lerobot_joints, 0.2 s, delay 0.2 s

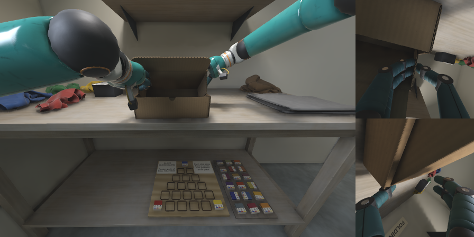R joints 108 37 -104 25 0 71 51, 718 -76 903, 11 85 -52, -51 50 70, 80, tips 0 -49 146, 12 48 147, -12 48 147. L joints 70 47 -55 124 -6 -89 -1, 595 111 909, 94 2 -33, -9 98 -18, 0, tips 0 8 145, 12 -6 146, -12 -9 146. Torso joints 400. Base. Camera 190 -3 963, 92 -3 -39, -4 -100 0
{"right_j1.pos": 108.2, "right_j2.pos": 37.1, "right_j3.pos": -104.2, "right_j4.pos": 24.5, "right_j5.pos": -0.3, "right_j6.pos": 70.5, "right_j7.pos": 51.0, "right_grip.pos": 63, "right_thumb_x.pos": 0.0, "right_thumb_y.pos": -49.1, "right_thumb_z.pos": 145.8, "right_index_x.pos": 11.5, "right_index_y.pos": 47.7, "right_index_z.pos": 146.9, "right_middle_x.pos": -11.5, "right_middle_y.pos": 47.7, "right_middle_z.pos": 146.7, "left_j1.pos": 70.3, "left_j2.pos": 46.7, "left_j3.pos": -54.9, "left_j4.pos": 124.2, "left_j5.pos": -5.7, "left_j6.pos": -89.5, "left_j7.pos": -1.1, "left_grip.pos": 0, "left_thumb_x.pos": 0.0, "left_thumb_y.pos": 7.8, "left_thumb_z.pos": 144.7, "left_index_x.pos": 11.5, "left_index_y.pos": -6.3, "left_index_z.pos": 145.6, "left_middle_x.pos": -11.5, "left_middle_y.pos": -8.6, "left_middle_z.pos": 145.7, "t1.pos": 400.5, "forward.pos": 0.0, "left.pos": 0.0, "turn_left.pos": 0.0}

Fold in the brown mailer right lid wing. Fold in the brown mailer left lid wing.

{"right_j1.pos": 107.5, "right_j2.pos": 38.1, "right_j3.pos": -104.0, "right_j4.pos": 27.1, "right_j5.pos": -0.5, "right_j6.pos": 68.6, "right_j7.pos": 50.2, "right_grip.pos": 63, "right_thumb_x.pos": 0.0, "right_thumb_y.pos": -49.3, "right_thumb_z.pos": 145.8, "right_index_x.pos": 11.5, "right_index_y.pos": 48.1, "right_index_z.pos": 146.9, "right_middle_x.pos": -11.5, "right_middle_y.pos": 47.5, "right_middle_z.pos": 146.5, "left_j1.pos": 70.9, "left_j2.pos": 46.7, "left_j3.pos": -54.2, "left_j4.pos": 124.2, "left_j5.pos": -3.7, "left_j6.pos": -90.0, "left_j7.pos": -1.8, "left_grip.pos": 0, "left_thumb_x.pos": 0.0, "left_thumb_y.pos": -5.0, "left_thumb_z.pos": 138.7, "left_index_x.pos": 11.5, "left_index_y.pos": 0.7, "left_index_z.pos": 142.6, "left_middle_x.pos": -11.5, "left_middle_y.pos": 3.5, "left_middle_z.pos": 140.6, "t1.pos": 400.5, "forward.pos": 0.1, "left.pos": -0.1, "turn_left.pos": 0.0}
